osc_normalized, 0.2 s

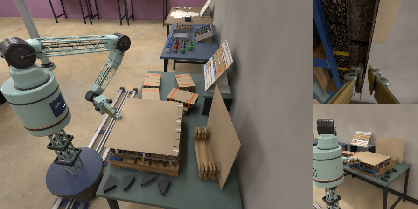R 499 60 187, 81 -58 0, 0 0 100, 15. Base. Camera 942 -821 1055, -15 76 -63, 98 17 -3

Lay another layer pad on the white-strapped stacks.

[0.000, 0.000, 0.000, 0.000, 0.000, 0.000, 0.83, 0.000, 0.000, 0.000]
